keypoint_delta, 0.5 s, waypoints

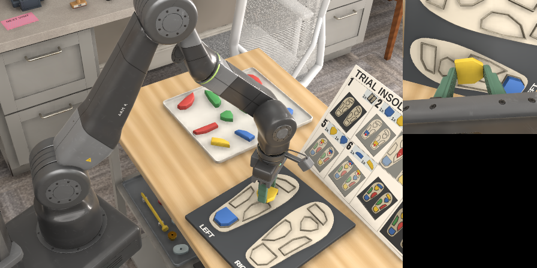R 170 1033 917, 0 100 0, -47 0 -88, 45. Base. Camera 1102, 1 68 74, 100 -1 0

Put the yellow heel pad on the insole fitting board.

R484501364511500478489499520 B500500500
